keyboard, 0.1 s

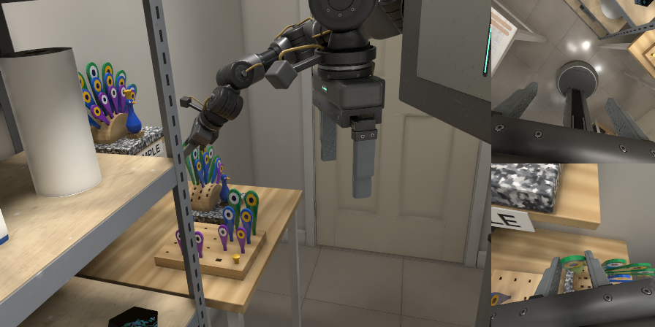R -211 419 1155, -65 70 29, 10 -31 95, 38. L 109 223 505, 0 100 0, -14 0 99, 110. Base. Camera 663, -3 38 92, 100 8 0

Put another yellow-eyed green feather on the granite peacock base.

R> a4 f7 w7 i1 e3 x10
